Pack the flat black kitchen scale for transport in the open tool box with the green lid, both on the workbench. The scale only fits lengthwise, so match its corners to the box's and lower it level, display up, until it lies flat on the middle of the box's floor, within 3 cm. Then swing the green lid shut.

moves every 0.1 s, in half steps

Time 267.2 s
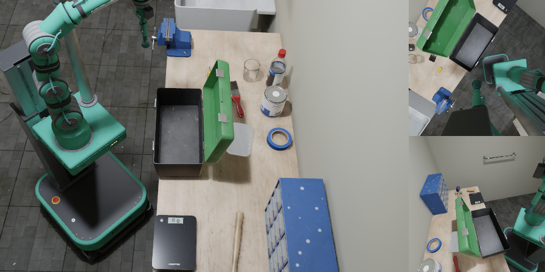C557 R460801542500600500430500428040e381759500

R498498498
R502506482
R509520457
R514532434
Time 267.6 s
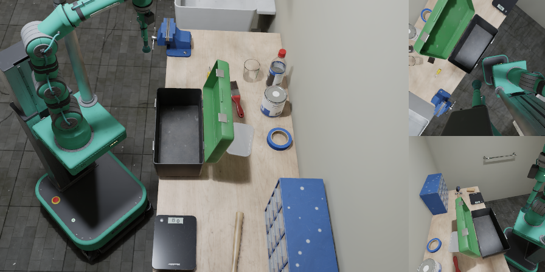C557 R462804536500600500430500428040e379759499

R516542415
R518544406
R521546404
R520548406
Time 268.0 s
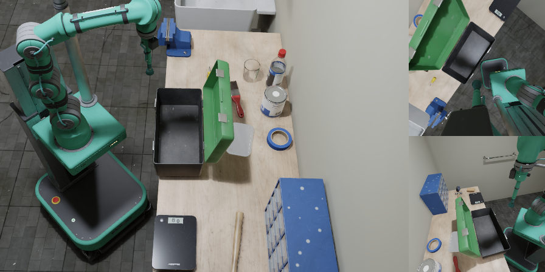C557 R466815516499600501430500428040e374759498

R520546406
R520546406
R520546406
R520548406
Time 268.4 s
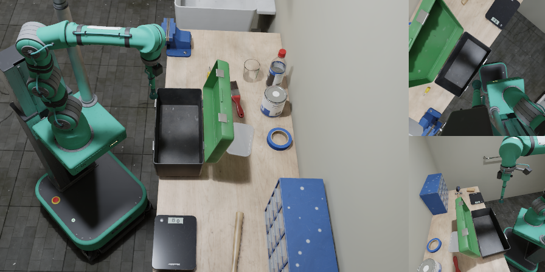C557 R471825495500600501430501428040e375760499

R520548406
R521546404
R520546406
R520546406
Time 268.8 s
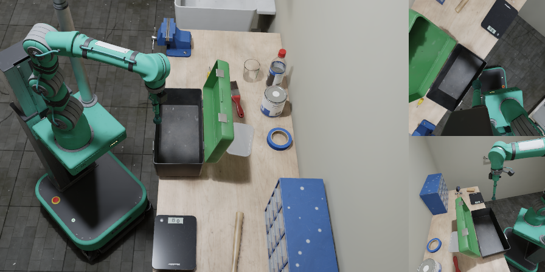C557 R476836474499600501430501428040e382760498

R520546406
R520546406
R518548406
R518548406
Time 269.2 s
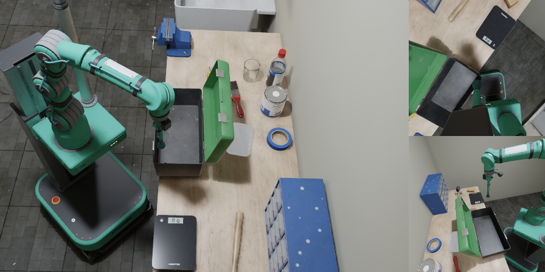C557 R480847453499600501430500428040e392761493

R520546406
R520546406
R520546408
R520548408
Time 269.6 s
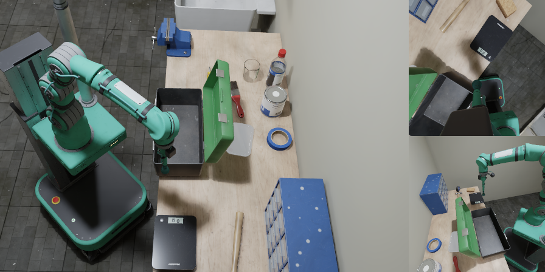C557 R485858432499600501430500428040e404765483

R520548408
R518548408
R518550408
R519554410
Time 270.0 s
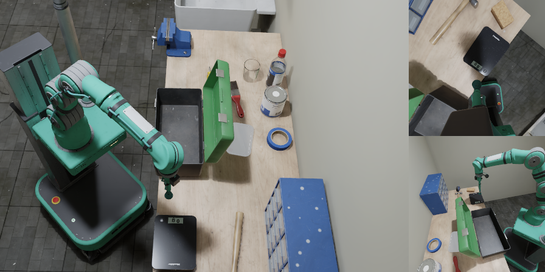C557 R490869412499600501430500428040e415772471

R519556412
R518558416
R516562417
R514568425
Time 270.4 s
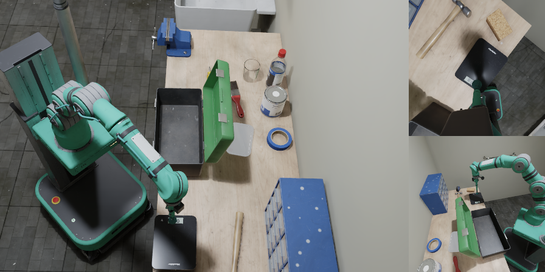C557 R494884393499600501430500428040e425783457

R512572435
R510564455
R505552475
R500530492
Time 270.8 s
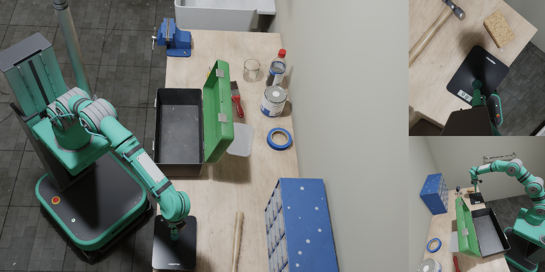C557 R496897385499600501430500428040e430792448

R498510500
hold
hold
hold
hold
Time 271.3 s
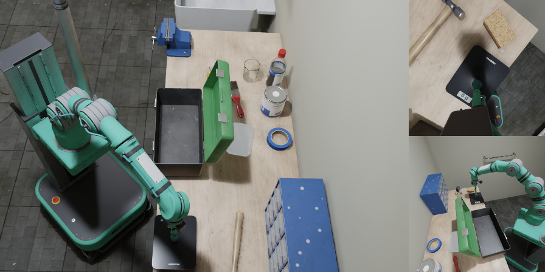C557 R496898384500600500430500428040e430792448

hold
R498496502
hold
hold
R498502502
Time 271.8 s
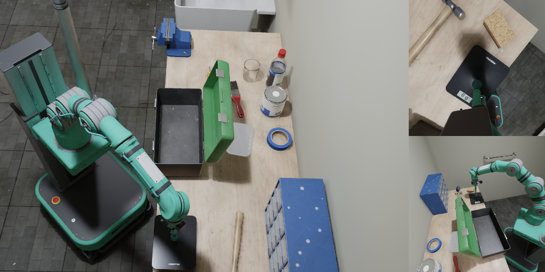C557 R496898385500600500430500428040e430792449

R498518500
R498536498
R499540496
R500532498500500500460
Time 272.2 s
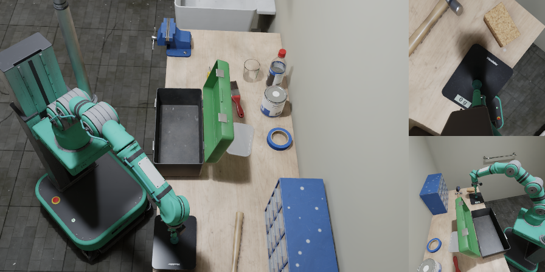C557 R496905384500600500430500428040e431795447

R500524500
R498520502
R498510502
hold
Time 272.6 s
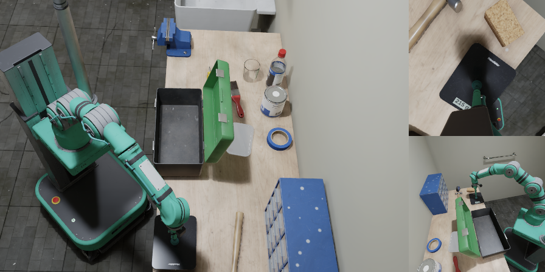C557 R496909384500600500430500428000e432797446

hold
hold
hold
R500482500
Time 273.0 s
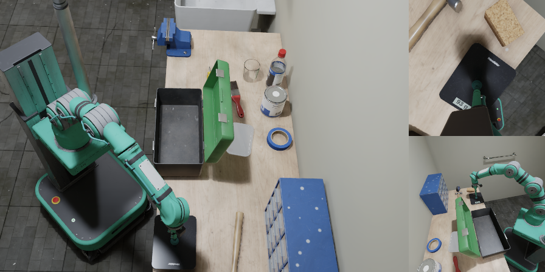C557 R496909384499600500430500428000e432797446

R500460500
R501432496
R500416498
R500406498
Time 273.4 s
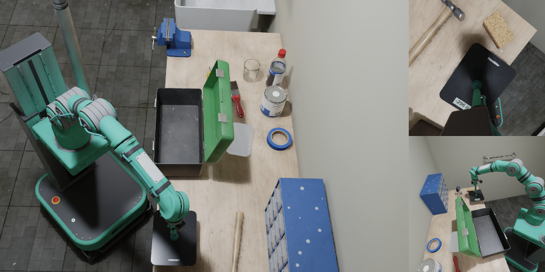C557 R496894384500600500430500428000e430792448

R500406498
R500408498500500500500
R500414500
R500428500
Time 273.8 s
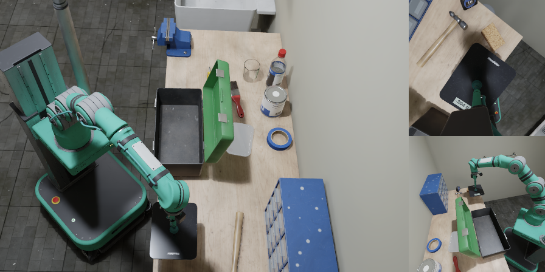C557 R496875384500600500430500428000e428788451

R502448498
R502472498
hold
R500498498
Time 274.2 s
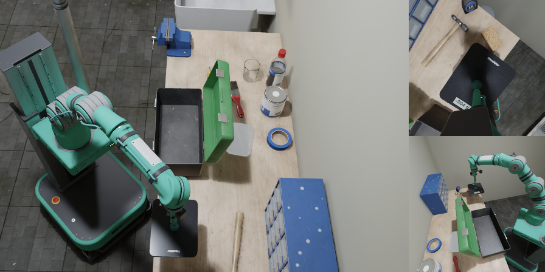C557 R496870384500600500430500428000e427787451

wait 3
R500498498
R501500496
hold
hold
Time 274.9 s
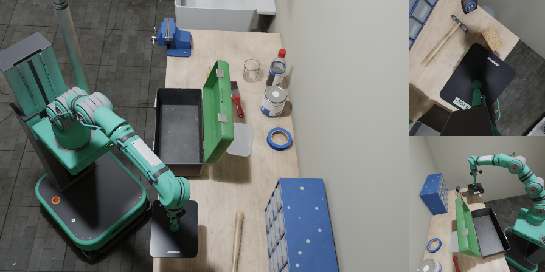C557 R496871384500600500430500428000e428788451

hold
R501496525
R501496553
R499496580
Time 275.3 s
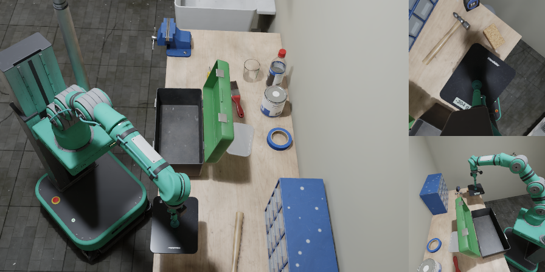C557 R496871390500600500430500428000e426784455

R499496592
R497498600
R499498602
R499498602502498500500
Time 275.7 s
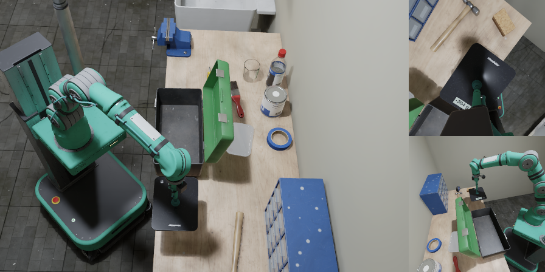C557 R496871411500600499430499428000e420775468

R499498602
R499498602
R499498600
R499498600
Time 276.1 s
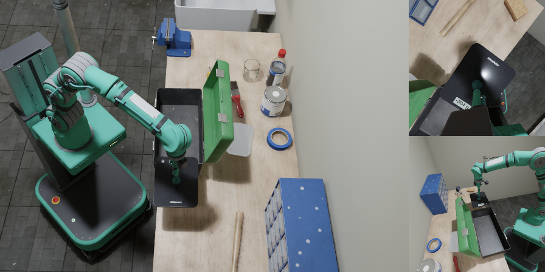C557 R495871434500600499431499428000e414770479

R499498600
R501498602
R501498602
R499498600502498500500
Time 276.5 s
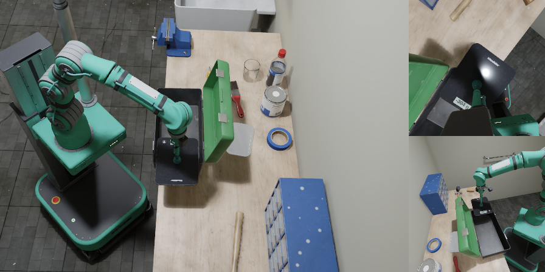C557 R495872457500600499431499428000e408767488

R499498600
R499498600
R499498600
R501498602
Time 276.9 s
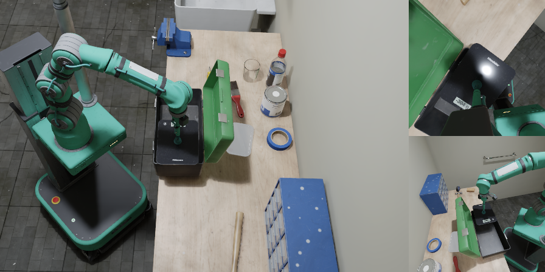C557 R495872480500600499431499427000e404766495

R501498600
R499498590502498498500
R499498580
R500496559
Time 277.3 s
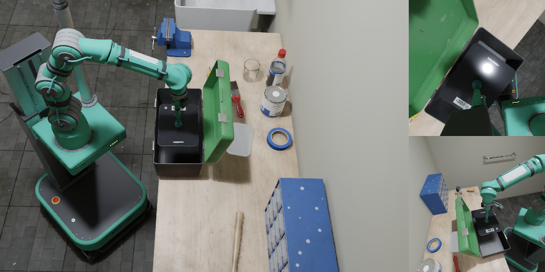C557 R494872501501600499432500427000e403765499

R500496539
R500498518
hold
hold
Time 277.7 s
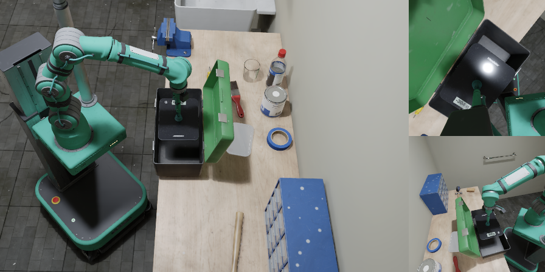C557 R494872506501600500432500427000e403765500

hold
R500526498
R500556498502500502500
R502576498
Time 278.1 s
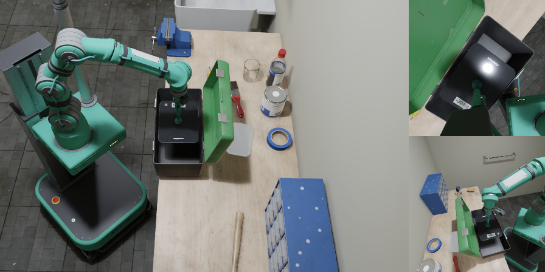C557 R494879506500600500432500427000e405766500

R502580498
R500582500
R500580498
R500566498
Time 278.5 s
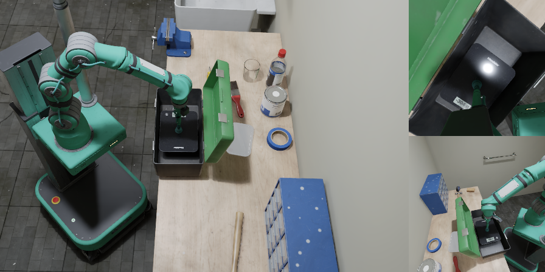C557 R494898506499600500432500427000e413771501

R498548498
R498532500
R500522500500500498530
R500512498
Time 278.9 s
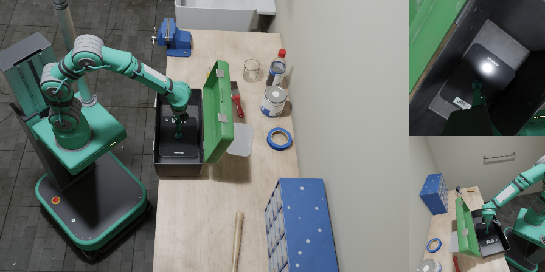C557 R494906506500600500432500427000e417773501

R500506498500500500500
hold
hold
hold
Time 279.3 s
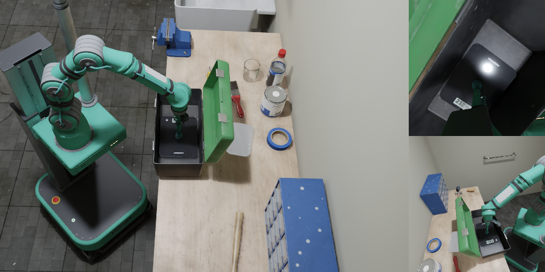C557 R495907506500600500432500427040e417773501

hold
hold
R498470500
R500436500500500498500
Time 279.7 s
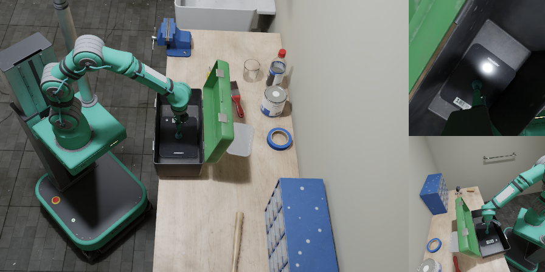C557 R494905506500600500432500427040e416773501

R507410504500498490500
R515402507499498485500
R522400511499500484500
R529402516501500484500
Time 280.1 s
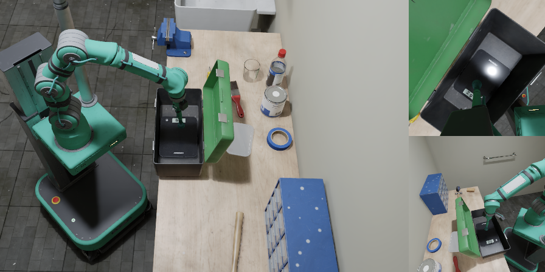C557 R498885508510599500433507426040e403767501

R533404517501498484500
R535404518499498484500
R537404518499500484500
R535406520501500484500
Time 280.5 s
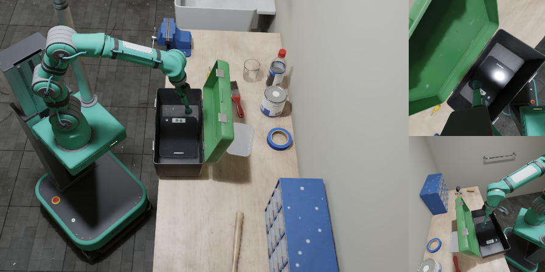C557 R506864513523597500435515426040e396764501

R535404518502498482500
R535404518500498482500
R537406518500500482500
R539408519501500484500
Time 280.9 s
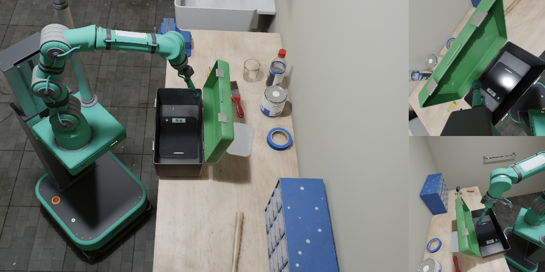C557 R514843517536593501438524425040e392762501

R545410520501498484500
R551416519500498482500
R559434519500498482500
R566454516501500484500
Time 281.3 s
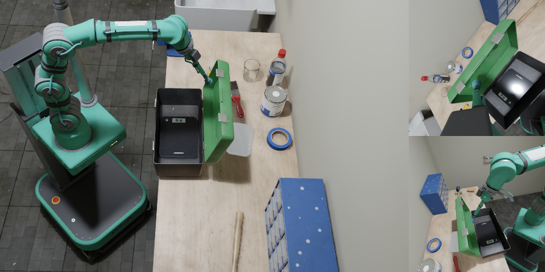C557 R525825522547588502443532425040e395762502

R567484512501500488500
R561506509500498490500
R544522505
R526530502
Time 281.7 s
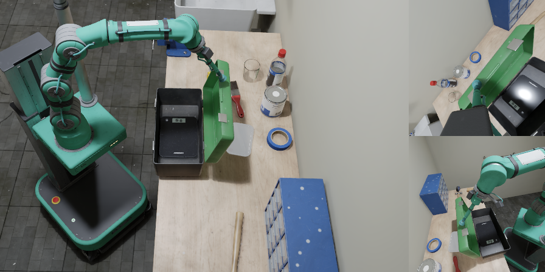C557 R538826524552585502445535425040e404764504

R514530501
R506526499
R500514500
hold
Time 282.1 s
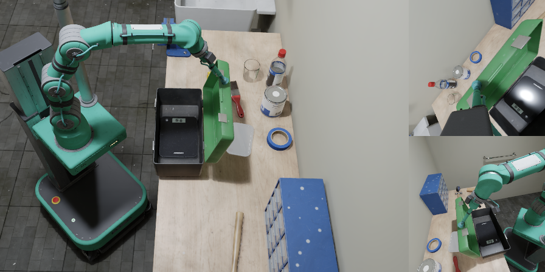C557 R541831525553585502445536425040e406765504

hold
R497504497
R493504496
R478500497
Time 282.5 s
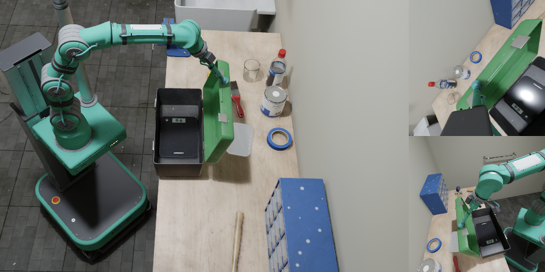C557 R540830524553585502445536424040e405765504

R458494497500502502500
R437492497499500504500
R423494498501500506460
R413500498501500506500
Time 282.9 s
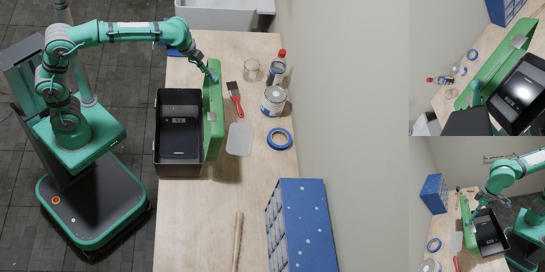C557 R527828524551586502444535425040e395763502

R409508497501500506500
R409514495501500506500
R413520496499500506500
R415528496
